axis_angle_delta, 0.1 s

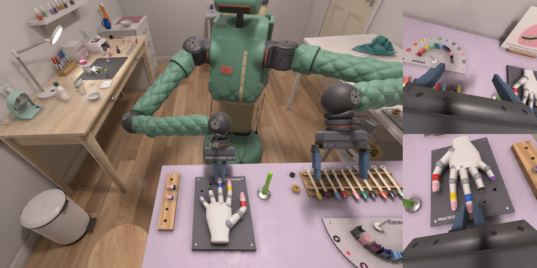R 766 48 32, 66 13 -74, 25 -97 4, 15. L 774 389 193, 68 16 -72, 24 -97 1, 110. Base. Camera 1156 131 675, -67 -24 -71, -27 96 -7

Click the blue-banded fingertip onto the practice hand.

right position: 0.0 0.0 0.2; rotation: -0.76 -0.65 0.00 0.5; gripper: 3.0
left position: 0.0 0.0 0.0
base: 0.0 0.0 0.0
